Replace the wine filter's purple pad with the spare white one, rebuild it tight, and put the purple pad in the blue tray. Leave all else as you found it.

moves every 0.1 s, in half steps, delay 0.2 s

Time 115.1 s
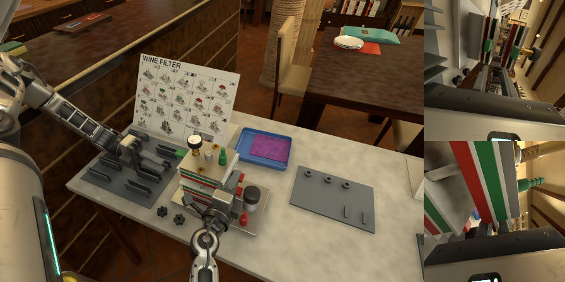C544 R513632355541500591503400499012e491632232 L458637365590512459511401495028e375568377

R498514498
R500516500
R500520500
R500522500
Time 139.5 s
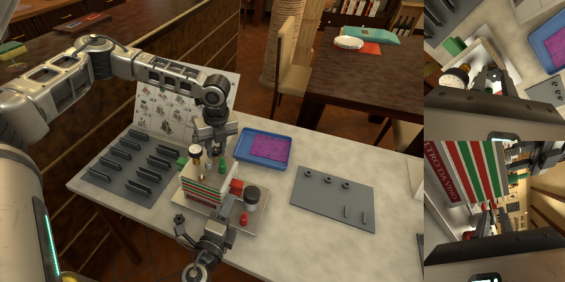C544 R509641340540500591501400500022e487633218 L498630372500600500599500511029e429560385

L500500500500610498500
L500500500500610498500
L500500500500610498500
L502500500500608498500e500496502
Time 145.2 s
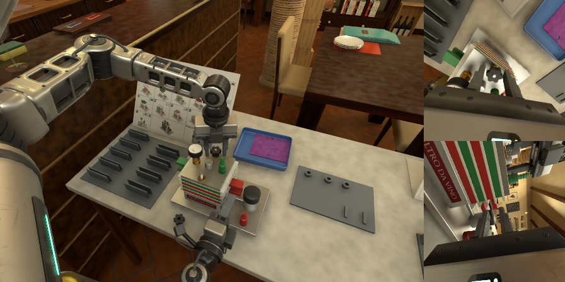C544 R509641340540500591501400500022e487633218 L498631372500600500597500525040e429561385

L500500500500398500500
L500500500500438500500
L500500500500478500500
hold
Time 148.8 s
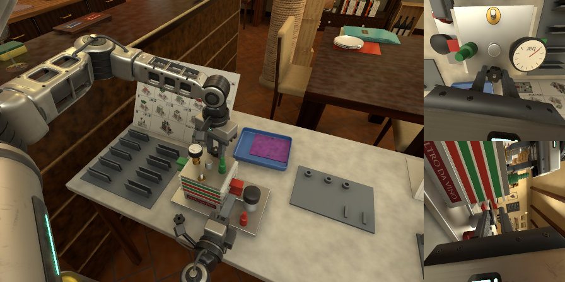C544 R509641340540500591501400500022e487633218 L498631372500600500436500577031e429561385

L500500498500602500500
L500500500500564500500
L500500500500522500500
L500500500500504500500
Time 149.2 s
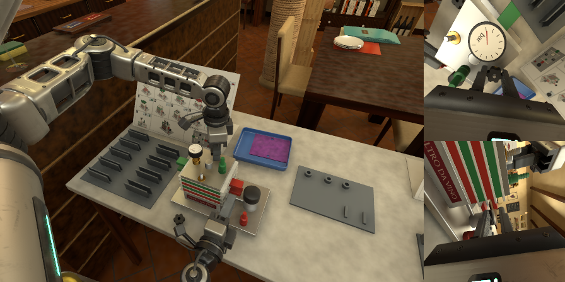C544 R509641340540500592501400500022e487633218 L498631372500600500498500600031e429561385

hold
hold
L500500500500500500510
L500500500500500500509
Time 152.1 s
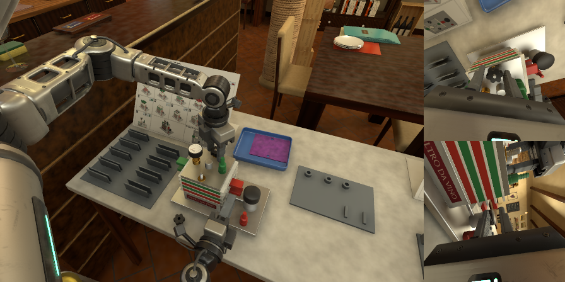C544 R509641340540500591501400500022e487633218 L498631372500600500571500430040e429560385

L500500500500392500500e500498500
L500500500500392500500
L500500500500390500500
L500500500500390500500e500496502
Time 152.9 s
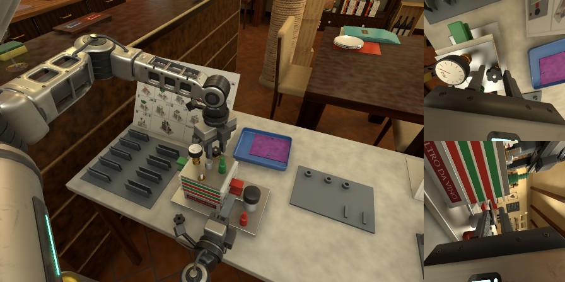C544 R509641340540500591501400500022e487633218 L498631372500600500565500576040e429561385

hold
L500498500500500500460
hold
L500500500
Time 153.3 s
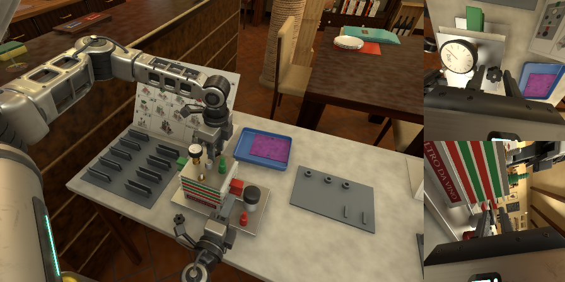C544 R509641340540500591501400500022e487633218 L498631372500600500549500587040e429561385

hold
L500500500500508500500
L500500500500546500500
L500500500500586500500e500496500
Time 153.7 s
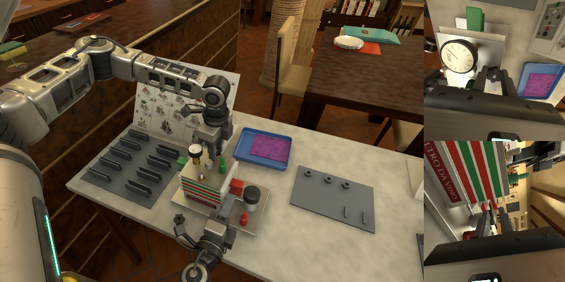C544 R509641340540500591501400500022e487633218 L498631372500600500550500587029e429561385

L500500500500604500500
L500500500500608498500
L500500500500608498500e500496502
L500500500500608498500
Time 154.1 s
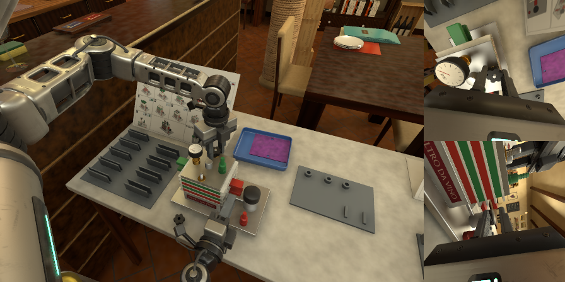C544 R509641340540500591501400500022e487633218 L498631372500600500591500541029e429561385

L500500500500608498500
L500500500500608498500
L500500500500608498500e500496502
L500500500500608498500
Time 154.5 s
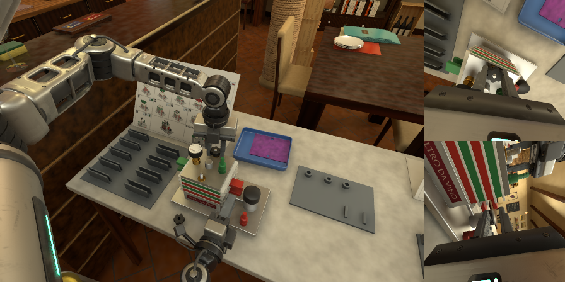C544 R509641340540500591501400500022e487633218 L498631372500600500592500462029e429561385

L500500500500608498500
L500500500500608498500
L500500500500610498500e500498500
L500500500500610500500
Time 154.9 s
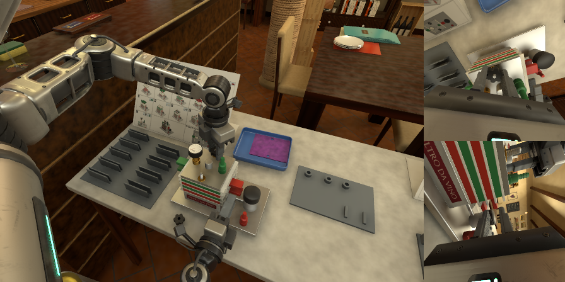C544 R509641340540500591501400500022e487633218 L498631372500600500536500407029e429561385

L500500500498608500500
L500500500498608500500
L500500500500610500500e500496502
L500500498500610500500
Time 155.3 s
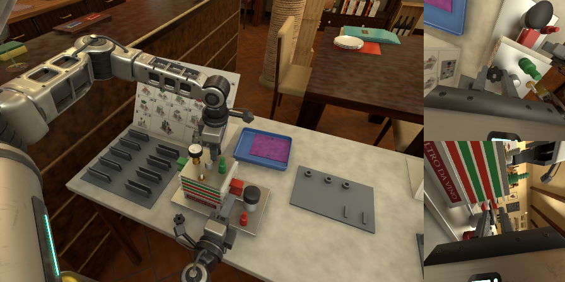C544 R509641340540500591501400500022e487633218 L498631372500600500458500409029e428561385

L500500498500610500500
L500500498500610500500
L500500498500610500500e502496500
L500500498500610500500
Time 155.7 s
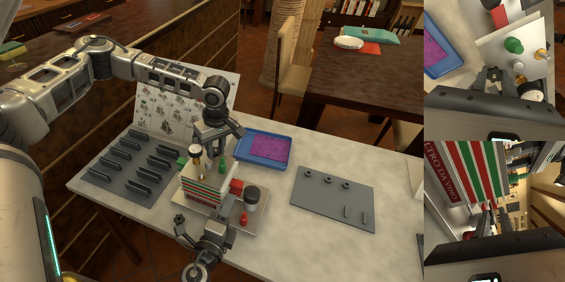C544 R509641340540500592501400500022e487633218 L498631372500600500405500468029e428561385

L500502498500612500500
L500502498500604500500
L500500498500566500500
L500500502500528500500
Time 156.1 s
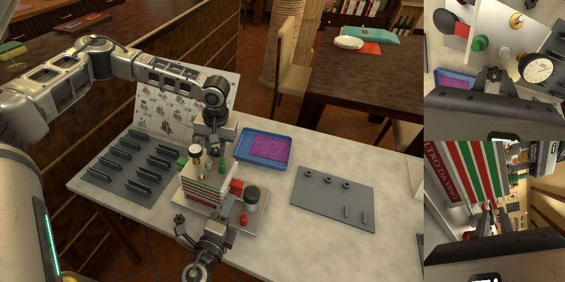C544 R509641340540500591501400500022e487633218 L498631372500600500411500546030e428561385

Le502490502
hold
hold
L502500500500504500511
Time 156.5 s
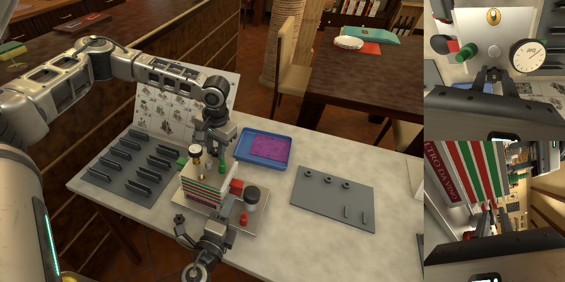C544 R509641340540500591501400500022e487633218 L498631372500600500421500561031e429560385

hold
hold
hold
L498496500
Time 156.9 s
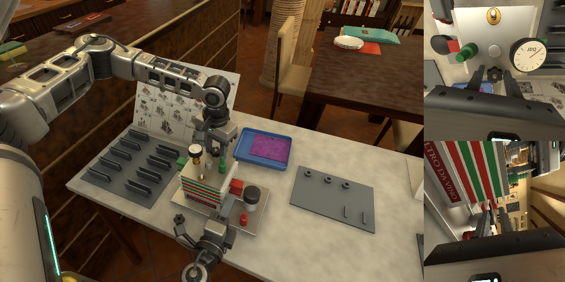C544 R509641340540500591501400500022e487633218 L498631372500600500422500562042e429560385

L498474500
L500450500500498500500
L498442494502488500500
L492446486504474502500
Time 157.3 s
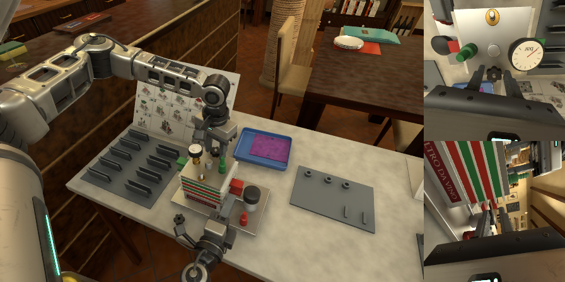C544 R509641340540500591501400500022e487633218 L498627372500600500422501563042e428558385

L485452475504452504500
L481458465504434504500
L479474461504424504500e500478498
L477488459502418502500
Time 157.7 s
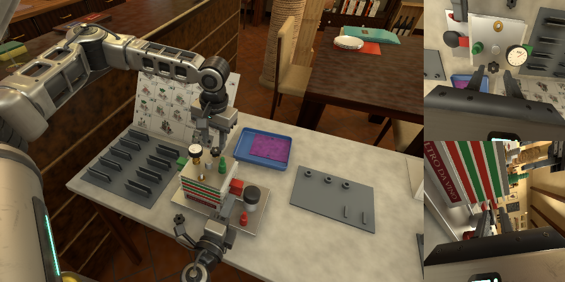C544 R509641340540500592501400500022e487633218 L496616368498600502408498540042e427553385

L476500457502416502500
L475508459502416502500
L475516459502416502500
L477520459502414502500e502500500
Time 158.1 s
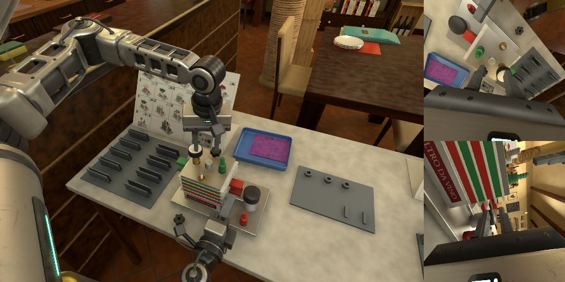C544 R509641340540500592501400500022e487633218 L490614359496600503402496480042e426552385

L477524461502414502500e502500500
L477524463502414502500e502508500
L475530465500412502500e496512502
L475534467502412500500e496512502
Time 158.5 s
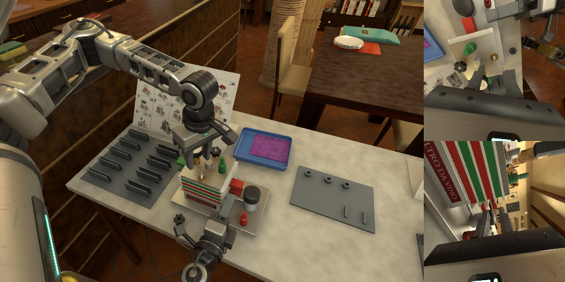C544 R509641340540500591501400500022e487633218 L485618350493600501434496425042e427553385

L477538469502412500500e496514502
L477542473502412500500
L477550477502412500500
L479556479502412500500
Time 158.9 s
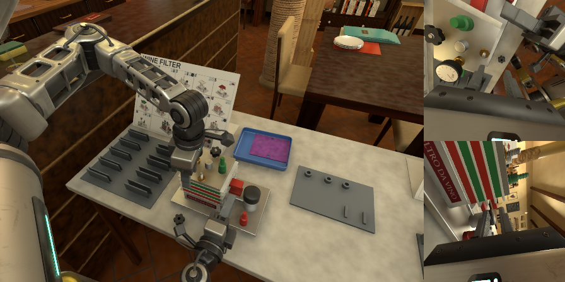C544 R509641340540500591501400500022e487633218 L480626343494600498494498400042e426556385

L479564483504412498500
L479572485506412498500e498536500
L481578485504416496500
L484582489504424496500
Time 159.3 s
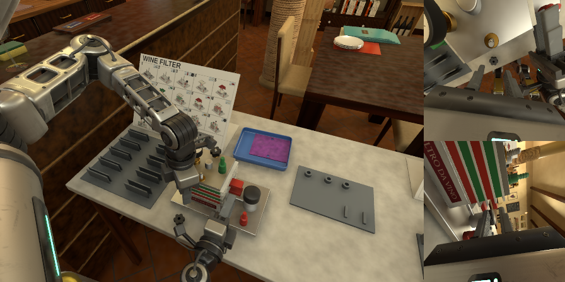C544 R509641340540500591501400500022e487633218 L475639339496600497557500418042e425564385

L486574493504442496500
L492556494504462496500
L496530496502482498500
L498510500500494500500
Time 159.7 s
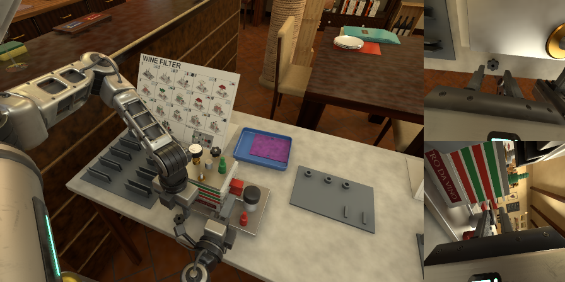C544 R509641340540500591501400500022e487633218 L472656336500600499589500455042e425574384

hold
L500500500
L500502500
L498514500
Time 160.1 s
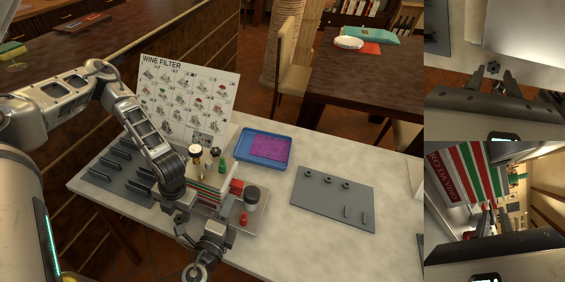C544 R509641340540500591501400500022e487633218 L471658336500600500592500460042e425575384

L498528500502498500500
L498534498
L500530500e508510496
L500516500
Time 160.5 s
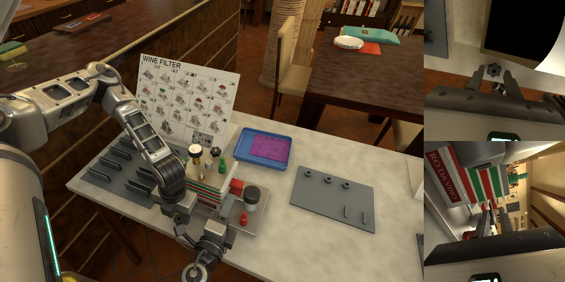C544 R509641340540500591501400500022e487633218 L471663336500600500592500461042e426578383

hold
hold
L498500500500500500460
L500500500500500500460
